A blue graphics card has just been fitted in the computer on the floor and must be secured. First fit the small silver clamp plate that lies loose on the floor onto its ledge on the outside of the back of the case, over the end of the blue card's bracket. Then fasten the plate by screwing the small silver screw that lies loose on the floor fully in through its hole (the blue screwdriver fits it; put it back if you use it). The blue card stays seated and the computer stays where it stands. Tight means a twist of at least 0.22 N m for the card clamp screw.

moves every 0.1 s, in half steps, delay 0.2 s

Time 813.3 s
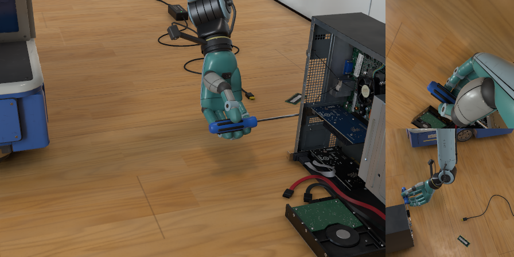C529 R523622479535521409486598517018t519538648i526575649m505573649r486571644l467571630e458488509

Rt500518494
Rt500519494i499489497m500493497r500498499
R503500502490500496500t500520494m500492497
R503502502481500493500
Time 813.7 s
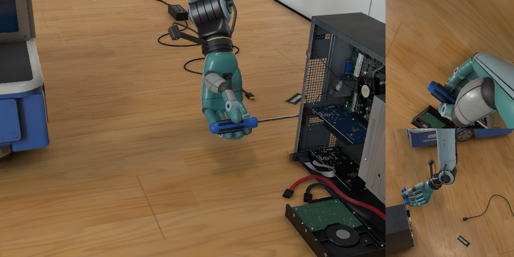C529 R523622479534521408486598517018t519539647i525575649m504574649r486572645l467571630e458488509

R502504504472500492500
R502504504469500490500t499518494m501493497
R502502504475498491500t499517495i499490497r500499500
Rt499516495
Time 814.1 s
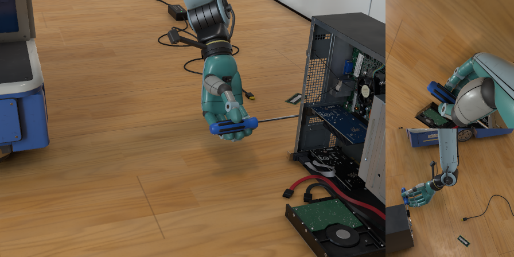C529 R523622479534509407489599506018t519539648i525575649m504574649r485571644l467571630e455497511

Rt499515495
Ri500491497
hold
hold
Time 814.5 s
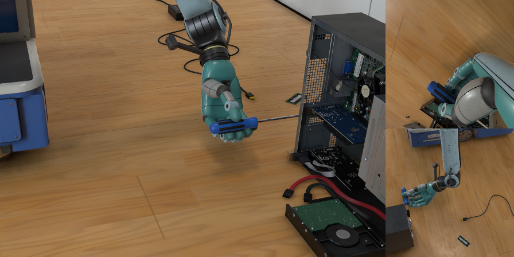C529 R523622479535502406491600499018t519538648i525575649m505574649r485572645l467571630e452502512

R499500502t499517495i499490497
R496500500t499518494r500498499
hold
R496500500
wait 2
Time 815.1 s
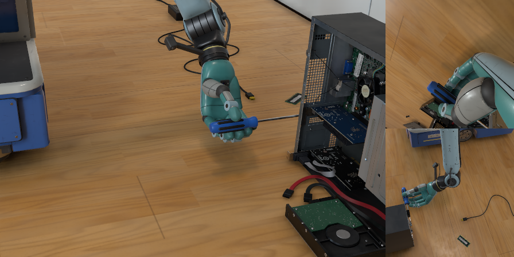C529 R523622479535502407492600499018t518539648i525575649m505574649r485571644l467571630e452501512

hold
hold
hold
R501500498
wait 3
